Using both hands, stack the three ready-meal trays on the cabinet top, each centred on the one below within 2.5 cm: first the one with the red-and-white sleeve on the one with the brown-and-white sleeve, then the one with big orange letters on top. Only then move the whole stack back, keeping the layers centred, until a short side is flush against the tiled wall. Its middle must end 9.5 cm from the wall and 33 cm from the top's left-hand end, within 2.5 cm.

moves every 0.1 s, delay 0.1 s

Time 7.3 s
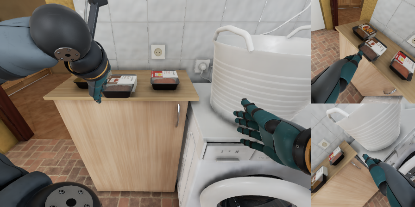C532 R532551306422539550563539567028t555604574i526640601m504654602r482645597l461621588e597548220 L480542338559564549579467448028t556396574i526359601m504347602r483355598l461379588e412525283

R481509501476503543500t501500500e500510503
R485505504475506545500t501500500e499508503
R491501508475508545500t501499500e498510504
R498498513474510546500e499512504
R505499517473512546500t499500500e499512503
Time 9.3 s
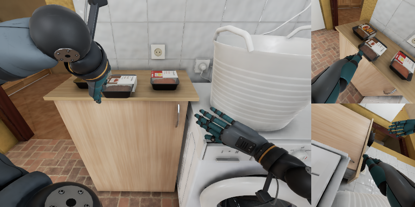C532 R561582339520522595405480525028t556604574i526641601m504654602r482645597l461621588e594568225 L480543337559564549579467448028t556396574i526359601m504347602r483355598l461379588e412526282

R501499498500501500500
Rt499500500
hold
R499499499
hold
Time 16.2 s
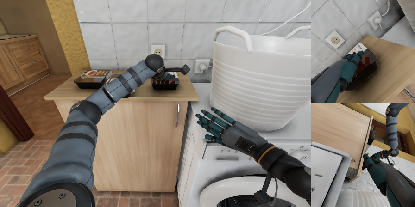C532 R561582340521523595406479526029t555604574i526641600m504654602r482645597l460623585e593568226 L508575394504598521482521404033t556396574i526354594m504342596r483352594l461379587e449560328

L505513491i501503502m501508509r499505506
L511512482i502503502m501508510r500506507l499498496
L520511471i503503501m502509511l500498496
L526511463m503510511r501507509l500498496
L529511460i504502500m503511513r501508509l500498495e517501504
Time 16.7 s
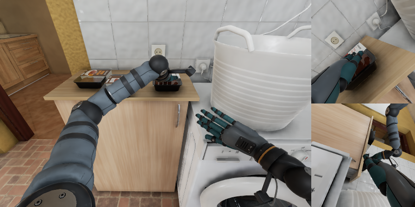C532 R561582339521523595406480526029t555604574i526641600m504654602r482645597l460623585e594567225 L514575386504598520484521404033t555396574i526353592m503341595r481352593l460378587e452560327

L529510460i503505504m503512513r502508510l500497494e519501504
L528509461i503503504m504513514r502510511l500497495e522502504
L527510463i502503504m504514514r502510511l500500501e525500504
L522510469i501503504m504514514r503511511l500501502e521500503
L516509476i501503504m504514514r503510510l500503504e518503501
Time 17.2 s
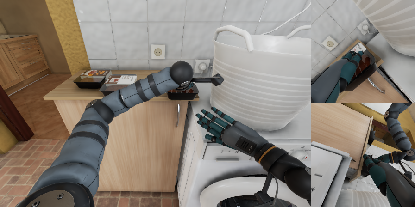C532 R561581339521523595406480526029t555604574i526641600m504654602r482645597l460623585e594567225 L527574369504598520484521403032t555396574i528355593m503343596r481353594l460375581e460560329

L509502485i500503504m504514515r502510511e513498501
L503492492i500502504m504514515r502510510e509493501
L497479496i500499500r502509509
L490470498495500501500i499500501m502513512r501506506
L473476501497498500500i498499500m500505505r499497497
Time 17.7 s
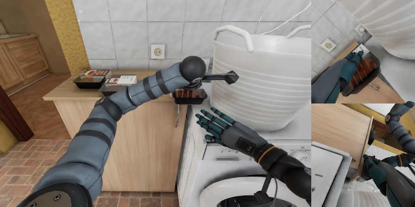C532 R561582339521523595406479526029t555604574i526642600m504654602r482645597l460623585e593567225 L530570363502599516483516403025t555396574i529357597m507353609r484363605l460377585e465557329

L458488504499497500500m498492493r499493493
R499499498 L451496507499497500500m497489490r499492492
L451499507499497500500m498491491r499495495
L451500507500496500500m499495495
L451499507500496500500
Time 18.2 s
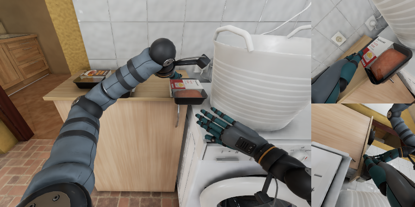C532 R561582339521523595406480526029t555604574i526642599m504654602r482645597l460623585e594567224 L509564366502599514488514402028t555396574i527356597m505349605r483356598l460377585e449556326

L451499506500496500500
R500500499 L452499506500496500500
L451499507500496501500
L451499507500496501500
L454500506500496500500
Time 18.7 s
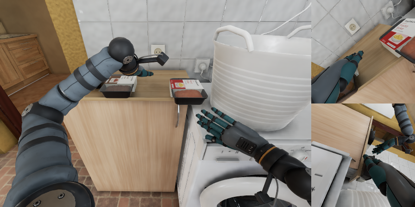C532 R561582339521523595406479526029t555604574i526642599m504654602r482645597l460623585e594567224 L481563371500599514495514401029t555396574i527356597m505347602r482355598l460377585e427553315

L459500505500497500500e479496479
L469499504500497500500e487500486
L480499502
L490500500
hold
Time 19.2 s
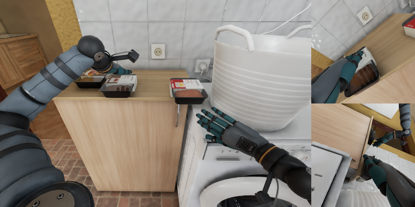C532 R562582339521523595406479526029t555604574i526642599m504654602r482645597l460623585e594567225 L461563374500599513501513401029t555396574i527356597m505347602r482355598l460377585e416550304

hold
hold
L500507499
L500516498
L500523498
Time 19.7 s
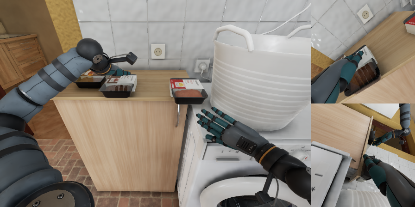C532 R562582339521523595406479526029t555604574i526642599m504654602r482645597l460623585e594567224 L461566374500599513501514401029t555396574i527356597m505347602r482355598l460377585e415550303

L500525498
L500522498
L501519497i500503503
L508516493i500503503m500504505
L517513487i501503503m500506507
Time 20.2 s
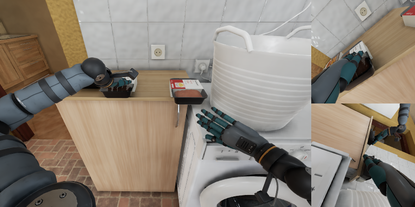C532 R561582340521523595406479526029t555604574i526642599m504654602r482645597l460623585e594567226 L462575374500598519502519402034t555396574i526353592m503341595r481351593l460377585e412549299

L529510478m501507509
L535509473
R501499498 L531509476i503506507r503505507
L523507482i503507508m502509511r503506507
L513499488i503508509m503511512r503508509
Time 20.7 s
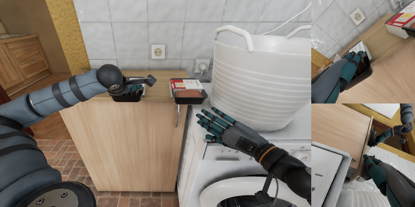C532 R562582340521523595406479526029t555604574i526642599m504654602r482645597l460623585e594567225 L476575365500598519503519402034t555396574i526353592m503341594r481351592l460377585e416550305

L504489494i503508509m503511513r503509510
L497477499i502506506m502510511
Ri501503497 L489469504497501500500i501505505m501509509r501504505
R500499497 L474476513i499498499m500501501r499498498
L461491520501501500500i498497498m499496496r499496496e487498485
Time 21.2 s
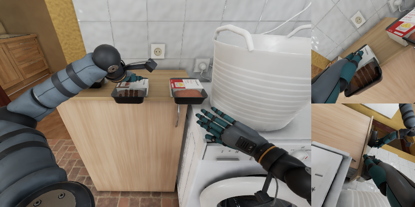C532 R561582339521523595406479526030t555604574i527643597m504654602r482645597l460623585e593567225 L473565365500599515501515401023t555396574i529362601m506353608r484360602l460377585e419551307

L456498524502501500500i498496496
Ri500499500 L455500525502501500500i499498497m499495495r499498497
L456502525502501500500
Ri500499501 L456501524503500500500i500499499
L456501524503500500500r500499500
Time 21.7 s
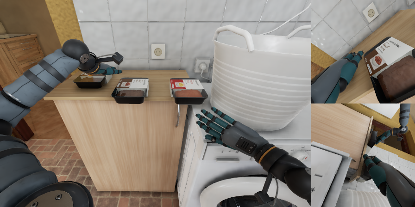C532 R561582339521523595406479526029t555604574i527643596m504654602r482645597l460623585e594567225 L449565379500599517499517401029t555396574i527357597m505347602r482356597l460377585e412550298

L456501524503501501500
L458501524503501501500
L463501522503500500500
L472500516r500500499
L482499509
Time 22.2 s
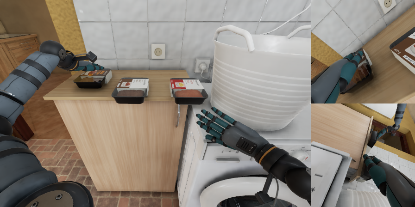C532 R562582339521523595406479526029t555604574i527643597m504654602r482645597l460623585e594567224 L426566393501598521498521402029t555396574i527357597m505347602r482355598l460377585e412550298

L491499504r500500499
hold
Lr500500501
hold
L500501498
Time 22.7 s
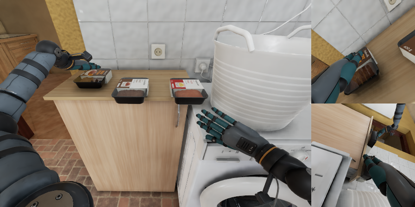C532 R562582339521523595406479526029t555604574i527643597m504654602r482645597l460623585e594567224 L422565395500598522498522402029t555396574i527357597m505347602r482354597l460377585e414550300

L500508499
L500515499r500499499
L499521499501500500500
L499525500
L499522500r500499499
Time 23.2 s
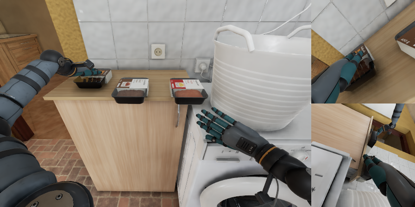C532 R562582339521523595406479526029t555604574i527643597m504654602r482645597l460623585e594567224 L422573396500597522498522403029t555396574i527357597m505346601r482354596l460377585e412550298

L500518500r500501500
L505516507r500502502
L512512516r500502503
L520511525m500505506r501504505l501500501
R500500501 L526510531i501504505m500506507
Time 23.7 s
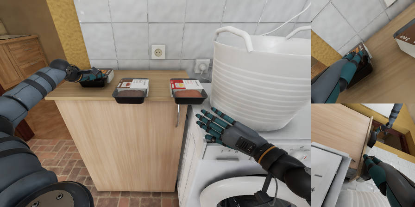C532 R562582340521523595406479526029t555604574i527643597m504654602r482645597l460623585e594568226 L426577404501596528499528404033t555396574i526353592m504342595r481351592l460377585e415552303

L529510532i501505506m501506508
L531510530i502505506m501507509r502506507l500499499
L536510521i502506507r502507507l500500499
L541510510m502509511r502507508l500501500
L544510502i503506508m502510511r502506507l500501500
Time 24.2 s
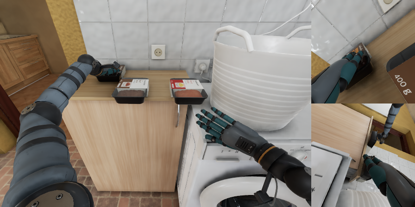C532 R561582340521523595406479526029t555604574i527643597m504654602r482645597l460623585e594568226 L443577418501596528500528404033t555396574i526354593m503342596r481352593l460377584e430555318

L547510498m503510512r503507508l500500501
Re500501500 L548510496i503508509m503511513e521499513
L548511495i503509509r503507508
L547511495m504512514r503507509l500500499
L547512495l500501500
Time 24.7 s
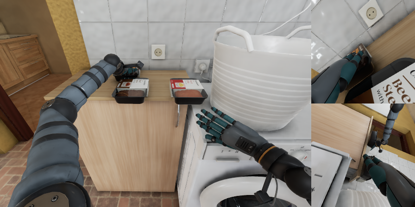C532 R562582340521523595406479526029t555604574i527643597m504654602r482645597l460623585e594568226 L467577419501596529500529404031t555396574i526355595m503344599r481354595l460377585e438555323

L547512495i504508508r504508509
L547512495i504508508r504509510l500501501
L547512495i504508509m504511512l500499498
L546513495i503508509m504512512r504509509
L546514495
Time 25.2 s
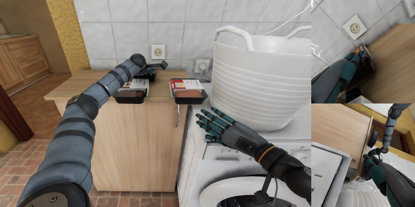C532 R561582340521523595406479526029t555604574i527643597m504654602r482645597l460623585e594568226 L491576418501596530500530404030t555396574i527357597m504345601r482355597l461380589e452555328

L544514495i503507507l499497496
L536514495m503512511l499497497
L525513495i502506506m503513511
L514504495r503507507
L507493495m503513511l500498497
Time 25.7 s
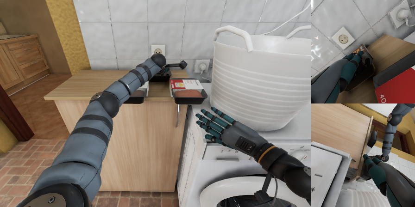C532 R561582340521523595406479526029t555604574i527643597m504654602r482645597l460623585e594568226 L506576418501596529500529404028t555396574i527358598m504347602r483356599l460377586e463554330

L509479493493504500500m503511510l500499499
R500499499 L516469489497506498500i500503503m502508508r502504503
R498498503 L529473483502509496500i499496496m500499501r498496496l500501501
R495498510 L541486478505512495500i498494494m498491492r497493493e502500500
R494499518 L543494478506513494500i498494494m497490490e499504500
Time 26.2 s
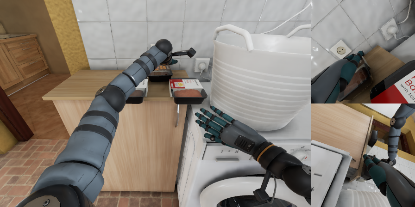C532 R560582342521523595406479526029t555604574i527643597m504654602r482645597l460623585e592567227 L520564411508595529488530405024t555396574i528360600m506355610r484359601l460377585e467550329

R495500522 L541496481506512494500m498492492r499496496
R497499518 L533498485505510495500
R500499512 L524498489504507497500i500500499
R501499505 L511498493502503498500
L503498496500501499500
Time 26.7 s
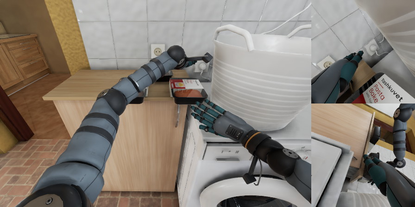C532 R559582351521523595406479526029t555604574i527643597m504654602r482645597l460623585e587567235 L536563405520592535476539411029t555396574i527357597m505347602r483355597l460377585e468552329

L499499498
hold
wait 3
R500500497
hold
hold
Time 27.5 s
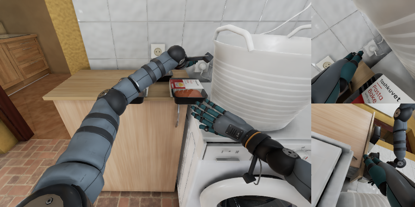C532 R559582351521523595406479526029t555604574i527643597m504654602r482645597l460623585e587567235 L536563405521592534476538411029t555396574i527357597m505347602r483355597l460377585e468552329

hold
Li500503503
Lt502502501i499518513m500510509r500504504l500501501
Lt504503502i497541516m500535518r501521514l501509508
Lt508507504i497549507m500557513r503545515l505529514
Li498543496m500551501r503554506l507543508
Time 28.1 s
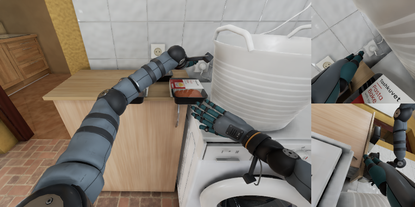C532 R559582351521523595406479526029t555604574i527643597m504654602r482645597l460623585e587567235 L536563405521592534476538411000t559399576i524395613m505381620r484377611l462388594e468552329

Li499524493m500533494r503542495l506542498
Lt503502501r501523493l503525494
Lt502502501i500503499m500507497r501510496l501510496
Li500501499l501504498
L500503498t500501501
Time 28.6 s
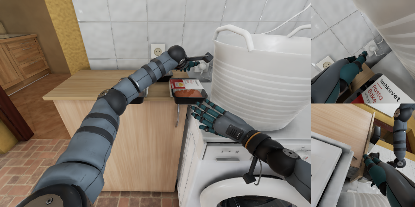C532 R559582351521523595406479526029t555604574i527643597m504654602r482645597l460623585e587567235 L536563405521592534476539411000t564404579i523419605m505414612r487421606l468430593e468552329

R500499499 L500510498
L500518497
R500499499 L500525497
L501525497
L501519497
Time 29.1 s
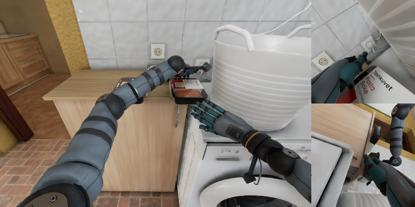C532 R559582351521523595406479526029t555604574i527643597m504654602r482645597l460623585e587567235 L536572404521592534476538411000t564404580i523420605m505415611r487422606l468432591e466556329

R500499500 L500511495
R500499504 L499504491500501500500
R500499507 L499500489
R500499508 L500499489
R500499506 L500499490
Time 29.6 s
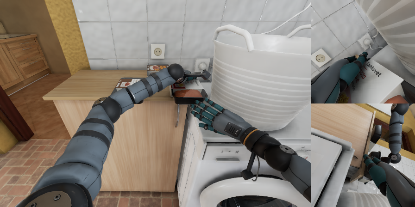C532 R559582354521523595406479526029t555604574i527643597m504654602r482645597l460623585e585567237 L536577401521592534476539411000t564404580i523420605m505415611r487422606l468432591e463559329

R500499504 L500499492
R500495502r500499502 L500494494
R500487501 L501486495i500502500
R501476501m499500500r498496505 L501475495l500502499
R501466500 L501465495i500503499l500502498
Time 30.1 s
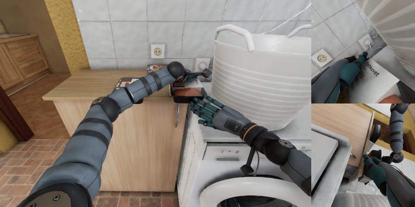C532 R559576356519522596405480524030t555604574i527643597m506655601r485648594l460623585e584563239 L535572399521592533476538411000t564404580i523418605m505415611r487422606l468430592e462557329

R491467500r496495505 L493465496l501503498
R476477500499503501500m498499500r496495505 L477474496i500504499l501503498
R463487501r496495505 L464485498e473494496
R458494502m498499501r496495506 L458493498l501504498e469498495
R457499502m499498502 L458496497i500504499e469502493
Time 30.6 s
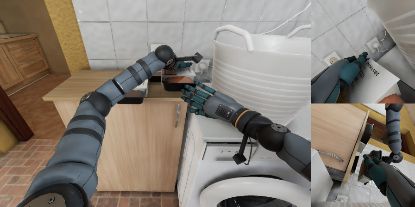C532 R544566356519522596405479524030t555604574i527643597m504654601r483647594l460623585e582554242 L521562400521592533476538411000t564404580i523419605m505415611r487422606l468430591e453554327

R458500502r496495506 L459497497e470501491
R458499502m499499502r496493507 L459497497
R458499502r496493507 L458497497i501503499
R458500502m500498502r496493508 L458497497l500504499
R459500502m500499501r497494507 L457497497
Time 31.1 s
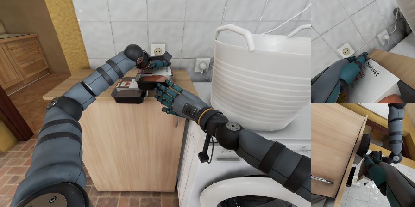C532 R523566356519521596405479523029t555604574i527643597m503654602r482646595l460623585e575553249 L500562400521592533476538411000t564404580i523419605m505415611r487422606l468431591e439554322

R460499502r497493507 L459496497
R463499502r497493508e470499517 L462496497i500504498
R471500502 L469497497
R480500502r497492508 L478497497l501503499
R490500502m501500500 L488496497i500503499
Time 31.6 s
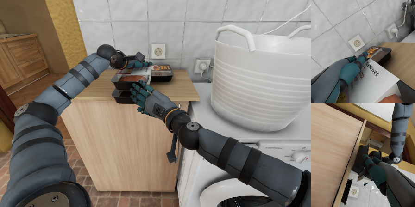C532 R501566357518521596405479523029t555604574i527643597m504653603r482646597l460623585e562553257 L479562401521592533475538411000t564404580i523420605m505415611r487422606l468432591e426553313

R498500502 L496496497
hold
Rr497493507
hold
R503502502 L500499496
R503507502 L500504496
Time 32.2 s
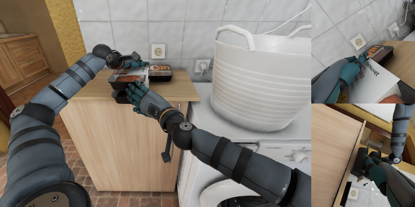C532 R500566357518521596405479523029t555604574i527643597m505653603r482645597l460623585e561553257 L477562401521592533476537411000t564404580i523420605m505415611r487422606l468432591e425553313

R503511502r497493508 L501508496
R503512502498505500500 L501508496
R504509500 L501505498
R504504497m500500499r498493507 L501501501l501503498
R503501493r498494506 L502499506
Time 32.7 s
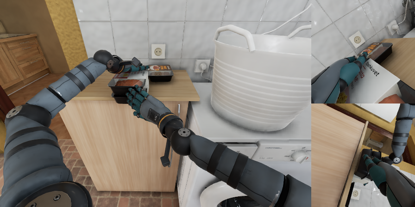C532 R500571356519521596405479523029t555604574i527643597m505653602r482644598l460623585e561558257 L477566401521592533476538411000t564404580i523420605m505415611r487422606l468432591e424553312

R502500488e502504499 L501499511i500502500l501501499
R504500484r499498501 L502494511l500498501
R509501482r501504495 L504486506i500498501
R521504484r502506494 L514483504499497501500i500498501l499498501
R535508488500500500500r502506494 L528487505496492503500
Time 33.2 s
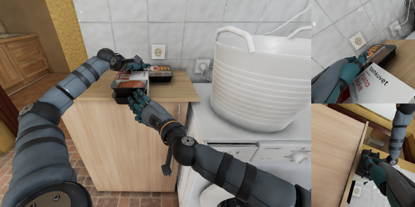C532 R504573349522523595406480527029t555604574i527643597m505653602r481640602l460623585e569561253 L479563407521592533476538411000t564404580i523421605m505415611r487422606l469432590e431554317

R545512491 L540494505493488505500i500499500
R549513492 L546498505492486506500i500499500
R547512492500499500500 L545500505492486506500
R544512491 L541501504493486505500
R537510492 L534500503494489504500
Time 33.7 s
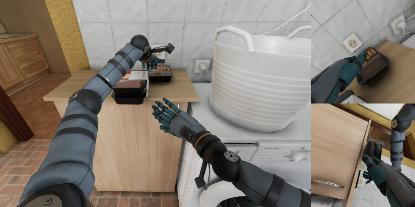C532 R526578346521523595406479526029t555604574i527643597m505653602r482645597l460623585e581566243 L498562410507597524493524403000t564404580i523420605m505415611r487422606l468432591e455550327

R527507494 L524500501496492504500
R515504497 L513500500498495502500
R505501498500500500500 L504499499
L500499498
R500499499
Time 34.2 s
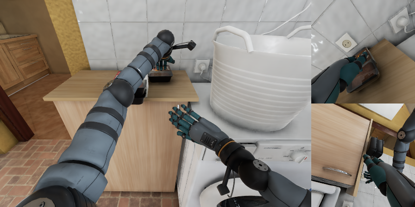C532 R538582343521523595405479525029t555604574i527643597m505653602r482645597l460623585e586569236 L509562412499599517505517402000t564404580i523420605m505415611r487422606l468432591e474544328

hold
hold
hold
hold
R499498498
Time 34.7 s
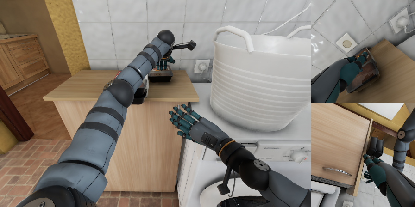C532 R538582344521523595406479526029t555604574i527643597m505653602r482645597l460623585e586569236 L510562412499599517505517402000t564404580i523420605m505415611r487422606l468432591e474544328

L499500496
hold
hold
L500499498
hold
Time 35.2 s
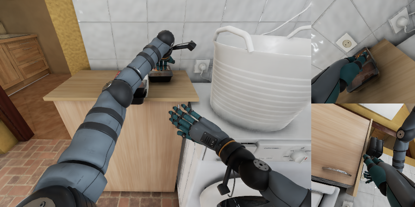C532 R538582344521523595406479526029t555604574i527643597m505653602r482645597l460623585e586568236 L510562411499599517505517402000t564404580i523420605m505415611r487422606l468432591e474545328

Lt499499499i500493504m500497502r500499500
Lt497496497i501472509m500480508r499490505l500497502
Lt495494496i502454504m500458508r498469509l498482508
Lt493493496i503449489m500443493r496448501l494461505
Li502465484m500455486r497449490l493456497
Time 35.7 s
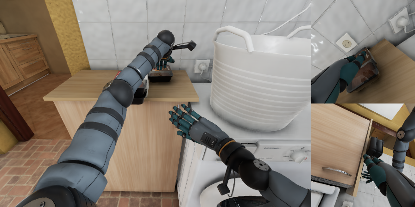C532 R538582344521523595406479526029t555604574i527643597m505653602r482645597l460623585e586569236 L510562411499599517505517402001t561400577i525383614m505385621r486402614l467421597e474545328

Lt495497499i501484488m500477487r498468486l495467490
Li501494494m500492493r499487490l497482488
Lm500495494r499493493
L500501498t501501500l499496496
L501509500m500497497
